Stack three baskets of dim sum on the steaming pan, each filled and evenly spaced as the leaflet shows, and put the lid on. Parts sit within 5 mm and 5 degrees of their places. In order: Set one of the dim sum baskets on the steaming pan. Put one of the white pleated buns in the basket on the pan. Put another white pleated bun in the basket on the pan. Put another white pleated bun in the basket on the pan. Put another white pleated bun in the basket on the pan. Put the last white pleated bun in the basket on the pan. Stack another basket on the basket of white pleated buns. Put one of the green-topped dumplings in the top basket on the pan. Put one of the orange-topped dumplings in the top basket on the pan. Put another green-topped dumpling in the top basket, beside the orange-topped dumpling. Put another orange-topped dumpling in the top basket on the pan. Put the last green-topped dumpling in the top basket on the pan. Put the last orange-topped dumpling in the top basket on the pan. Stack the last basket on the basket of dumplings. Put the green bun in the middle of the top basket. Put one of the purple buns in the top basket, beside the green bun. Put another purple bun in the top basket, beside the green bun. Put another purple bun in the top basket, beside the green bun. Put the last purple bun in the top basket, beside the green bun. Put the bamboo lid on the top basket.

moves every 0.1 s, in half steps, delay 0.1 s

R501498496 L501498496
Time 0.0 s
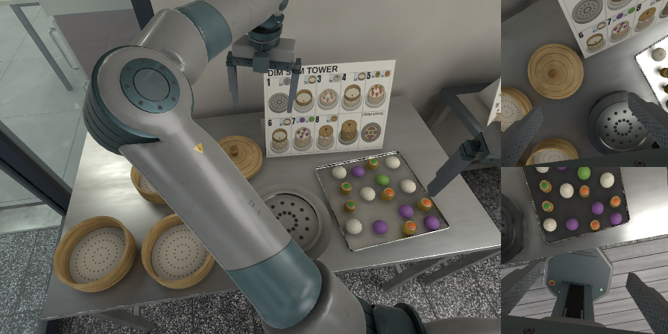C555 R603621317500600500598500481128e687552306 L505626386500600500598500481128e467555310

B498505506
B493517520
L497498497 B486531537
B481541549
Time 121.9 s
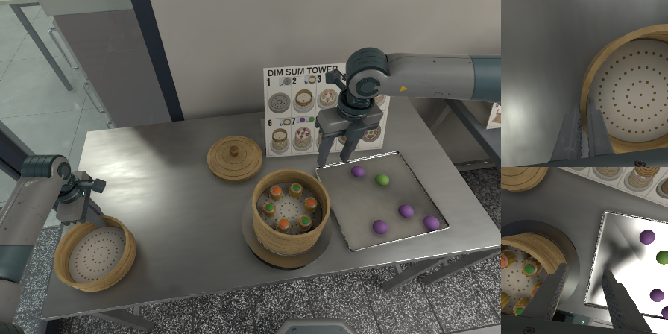C555 R553650360499600500597501523054e633578336 L387693336500600500516500401008e397623251

R617566536501542498500e588530494
R616572533500540500500e587534492
R613576530500540500500
R611578529500540500500
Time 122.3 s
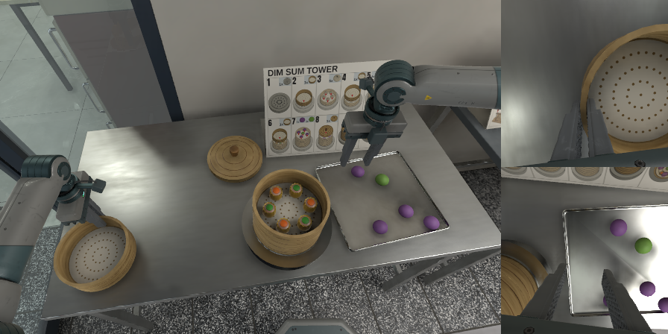C555 R569659365500600500600500503054e649583335 L387693336500600500516500401008e396623251

R609580528500540500500
R609582528500538500500
R609582528501536498500e568546486
R607580528501532498500e564546485
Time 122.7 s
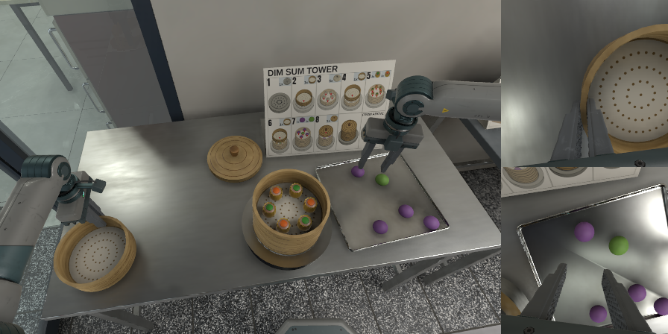C555 R589674371499600500598500478054e663591333 L387693336500600500516500401008e396623251

R594570524501526498500e553538485
R577556518500516500500e544534487
R549536511
R526516504500504500500
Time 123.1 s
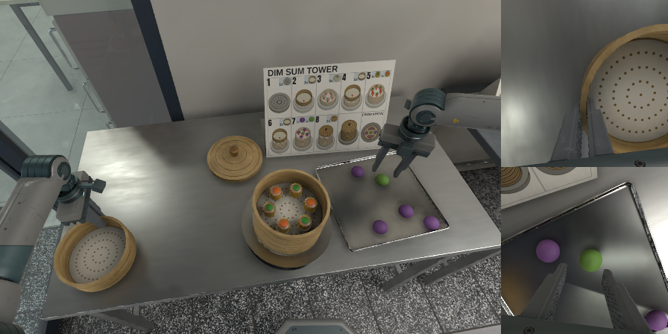C555 R603686375500600500594500465054e672597331 L387693336500600500516500401008e396623251

hold
hold
hold
L504470500
L513440501
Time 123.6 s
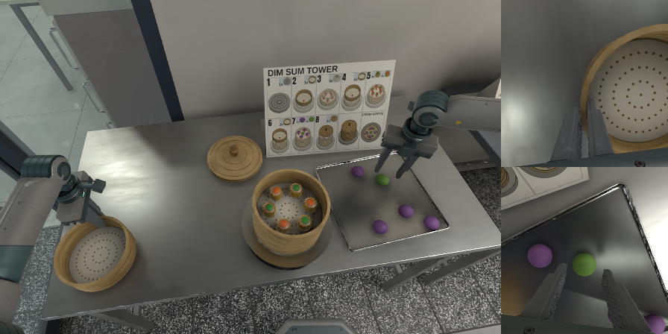C555 R605687376500600499593500464054e674599330 L387693336500600500516500401008e396623251

R503498499 L542412504
L572402509
L599406511498498499500
L613410514
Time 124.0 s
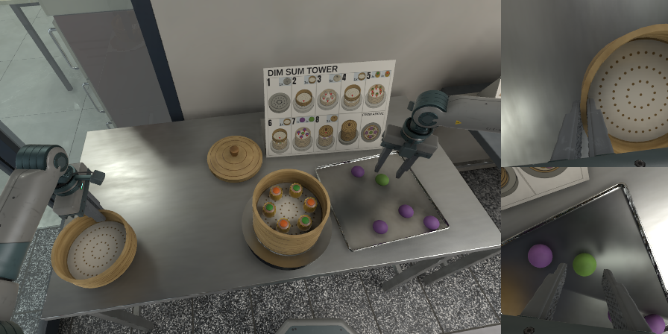C555 R605687376500600500593500464054e674599330 L392682337500600501517501401008e397622251

L621416516498498499500
L623420516498498499500
L625422515498498499500
L625422515498496499500
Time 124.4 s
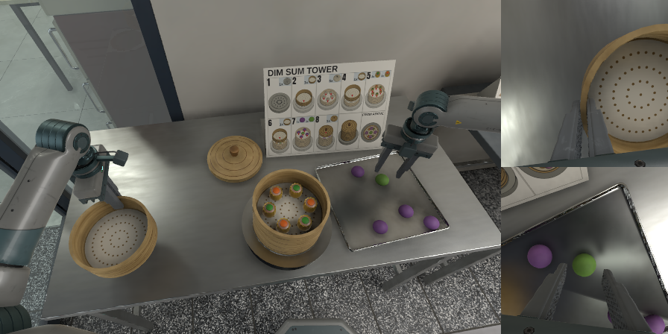C555 R605687376500600499593500464054e674599330 L410668340500600501518501402008e397621258

L627422516e521480577
L626422518e525474583
L626422518498498499500
L627422516e534464589
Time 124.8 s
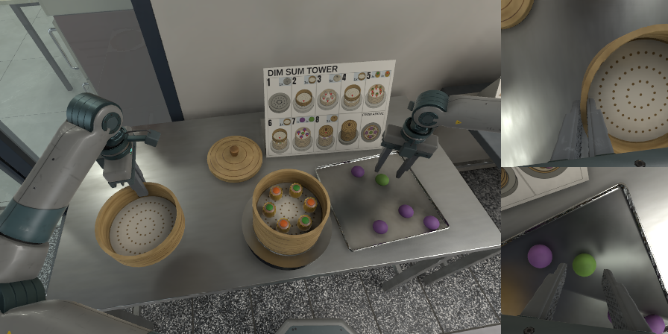C555 R605687376500600499593500464054e674598330 L430656343499600500520501402008e400618269

L625422515498496499500e538446584
L625422515e541422575
L625424515e546408568
L627426516501498498500e552400564
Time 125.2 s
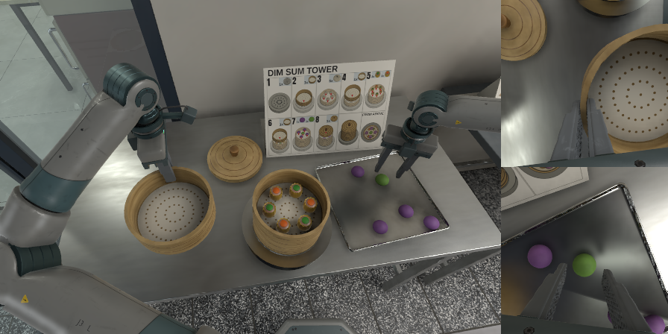C555 R605687376500600499593500464054e674599330 L448646346500600500521500402008e406610282

L632436516501496498500e559404564
L633448516e566418571
L638468516e572436578
L642486517498498499500e576454584
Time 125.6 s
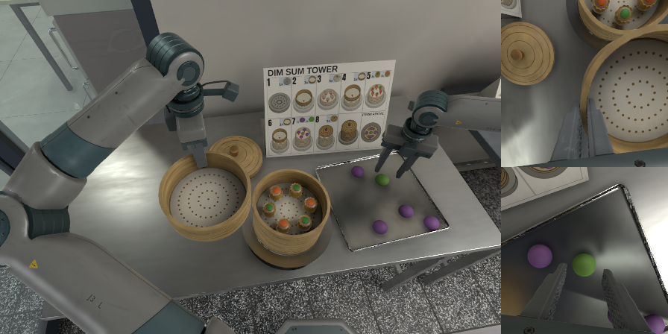C555 R605687376500600500593500464054e674599330 L471634349500600501523501403008e414595292

L642508517498498499500e578468585
L639526518e579480583
L635542517501498498500
L630550515501498498500
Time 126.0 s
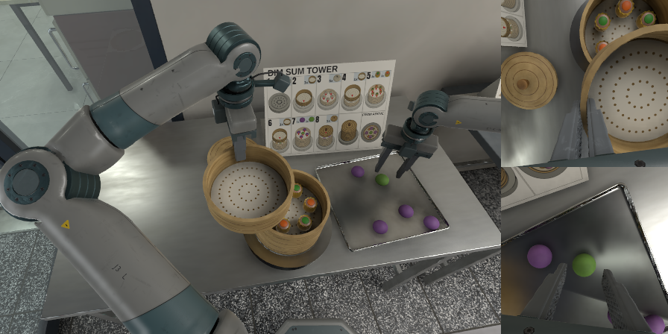C555 R605687376500600499593500464054e674599330 L494634353499600500525500403008e427588305

L615548513
L594540512
L560526506
hold
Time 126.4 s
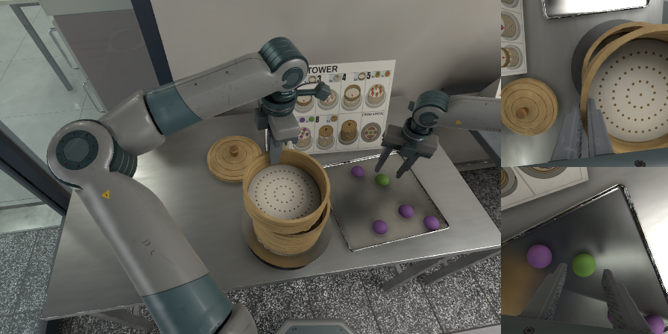C555 R606687376500600499593500464054e674599330 L511641355500600501526501403008e438588317

hold
L503498497
hold
hold
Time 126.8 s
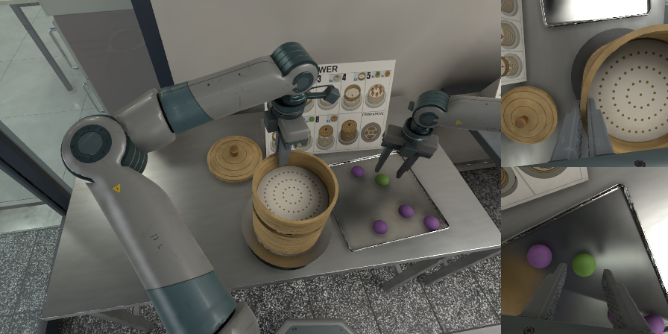C555 R605687376500600500593500464054e674599330 L516644356500600501526501403008e441588319

L501500498
L499504497
L499510497498500499500
L501512496
